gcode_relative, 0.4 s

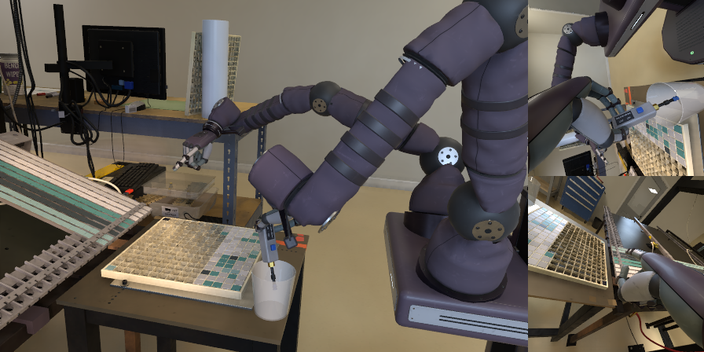R 765 -230 125, 9 22 -97, 34 91 24, 0, tips 27 84 94, 27 159 110, 5 31 67, -8 30 61, -22 30 56. L 450 191 179, 56 -49 -67, 67 74 3, 23, tips 16 -22 140, 24 -60 141, 6 -60 141, -9 -36 58, -23 -35 52. Camera 307 973 526, 19 -94 -29, -98 -21 5

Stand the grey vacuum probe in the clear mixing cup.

T2 G91 G1 X3.2 Y-2.8 Z-34.2 A3.6 B3.7 C0.6 S7.8
